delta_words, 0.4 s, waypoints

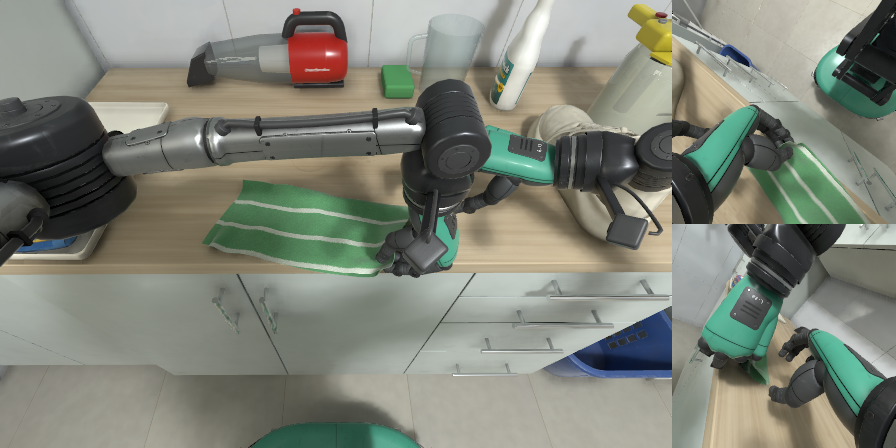R 148 335 308, -45 87 20, -80 -50 35, 49, tips 15 15 124, 23 79 125, 6 79 125, -10 40 66, -21 39 59. L 72 382 229, -52 82 23, -80 -56 20, 0, tips 15 -40 124, 23 -54 125, 5 -52 124, -10 -43 56, -22 -41 51. Base. Head 0 46. Camera 1293, 0 80 60, 100 0 0

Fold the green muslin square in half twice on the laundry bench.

R close 1t500500500i500499500m500500500r500500500l500500500 L left 2 up 15 tipaway 1 tipright 1t503478490i498512495m500509495r500500500l500500500 B500500500
